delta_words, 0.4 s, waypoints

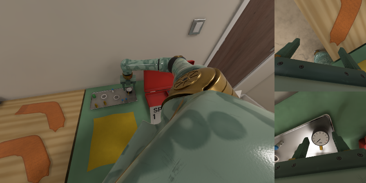R -64 522 501, 1 100 0, 100 -1 5, 65. L -463 411 -89, -22 97 14, 54 0 84, 110. Base. Head -57 48. Camera 1359, 0 74 67, 100 0 0

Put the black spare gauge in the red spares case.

R right 1 down 7 tipaway 0 L right 0 B500500500
